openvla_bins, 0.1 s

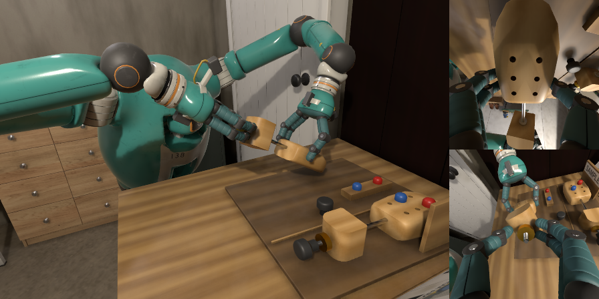R 34 -52 506, 77 30 57, 36 53 -77, 36, tips 0 -27 146, 12 26 147, -12 26 147. L 174 0 608, -40 91 8, 47 28 -83, 75, tips 0 47 145, 12 -46 146, -12 -43 147. Base. Camera 1160, -8 -93 -37

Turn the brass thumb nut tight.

128 128 128 94 115 102 74 128 128 128 128 128 128 128 128 128 128 128 128 128 128 128 122 128 128 128 128 128 128 128 128 128 128 128 128
